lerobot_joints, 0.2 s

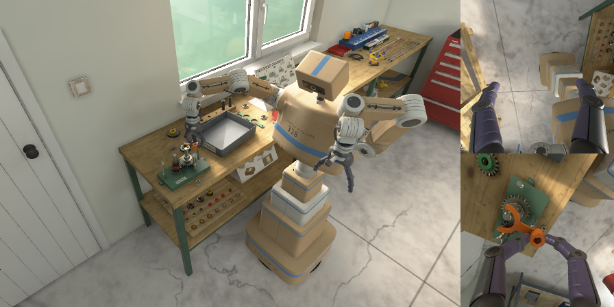R joints 129 -3 134 68 66 50 95, 483 -375 214, 0 0 -100, -42 91 0, 20, tips 0 -18 146, 0 19 146. L joints 165 24 -133 98 -84 61 -128, 329 282 366, 0 0 -100, 0 -100 0, 126, tips 0 75 146, 0 -74 147. Torso joints 452. Base. Camera 1122 570 1151, -51 -55 -66, -73 68 0
{"right_j1.pos": 129.5, "right_j2.pos": -3.2, "right_j3.pos": 134.3, "right_j4.pos": 67.5, "right_j5.pos": 66.3, "right_j6.pos": 49.7, "right_j7.pos": 95.2, "right_grip.pos": 16, "right_thumb_x.pos": 0.0, "right_thumb_y.pos": -18.2, "right_thumb_z.pos": 145.6, "right_index_x.pos": 0.0, "right_index_y.pos": 18.6, "right_index_z.pos": 146.0, "left_j1.pos": 164.8, "left_j2.pos": 23.6, "left_j3.pos": -133.0, "left_j4.pos": 98.4, "left_j5.pos": -83.9, "left_j6.pos": 61.3, "left_j7.pos": -128.4, "left_grip.pos": 100, "left_thumb_x.pos": 0.0, "left_thumb_y.pos": 74.6, "left_thumb_z.pos": 146.0, "left_index_x.pos": 0.0, "left_index_y.pos": -74.1, "left_index_z.pos": 146.5, "t1.pos": 451.8, "forward.pos": 0.0, "left.pos": 0.0, "turn_left.pos": 0.0}

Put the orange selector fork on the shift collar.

{"right_j1.pos": 129.5, "right_j2.pos": -3.2, "right_j3.pos": 134.3, "right_j4.pos": 67.5, "right_j5.pos": 66.3, "right_j6.pos": 49.7, "right_j7.pos": 95.2, "right_grip.pos": 4, "right_thumb_x.pos": 0.0, "right_thumb_y.pos": -4.8, "right_thumb_z.pos": 140.0, "right_index_x.pos": 0.0, "right_index_y.pos": -1.4, "right_index_z.pos": 138.0, "left_j1.pos": 164.8, "left_j2.pos": 23.7, "left_j3.pos": -133.0, "left_j4.pos": 98.4, "left_j5.pos": -83.9, "left_j6.pos": 61.3, "left_j7.pos": -128.4, "left_grip.pos": 100, "left_thumb_x.pos": 0.0, "left_thumb_y.pos": 74.6, "left_thumb_z.pos": 146.0, "left_index_x.pos": 0.0, "left_index_y.pos": -74.1, "left_index_z.pos": 146.5, "t1.pos": 451.8, "forward.pos": 14.0, "left.pos": -0.8, "turn_left.pos": 0.0}
